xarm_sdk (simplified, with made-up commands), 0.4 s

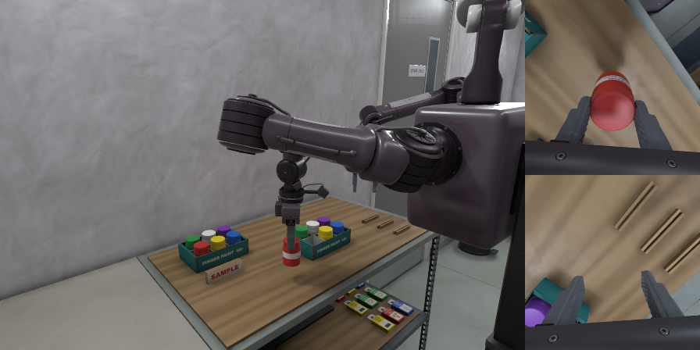R 505 -226 171, 0 0 -100, -66 -75 0, 62. L 386 241 139, 0 1 -100, -75 67 1, 46. Base. Camera -253 769 553, 80 -54 -26, -57 -82 -2
right.set_servo_cartesian([504.6, -225.9, 171.1, -179.9, 0.3, -41.5])
right.set_gripper_position(483)
left.set_servo_cartesian([386.3, 241.3, 138.9, 179.6, 0.1, -131.8])
left.set_gripper_position(358)
base.move(0.0, 0.0, 0.0)

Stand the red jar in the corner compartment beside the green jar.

right.set_servo_cartesian([505.9, -227.4, 170.0, -179.8, 0.4, -41.5])
left.set_servo_cartesian([433.6, 139.1, 167.7, 179.8, 0.3, -131.3])
left.set_gripper_position(312)
base.move(0.0, -0.1, 0.0)
